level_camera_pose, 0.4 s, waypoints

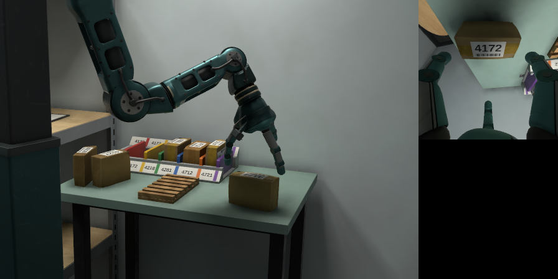R 136 332 1334, 20 92 35, -51 -20 83, 147, tips 0 -82 152, 71 41 153, -71 41 152. Base. Camera 455, 1 22 98, 100 -2 0
R534583583520592535449480583147t500500500i500500500m500500500 B500500500

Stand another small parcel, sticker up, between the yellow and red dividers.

R534592584520592535448480583148i500501500
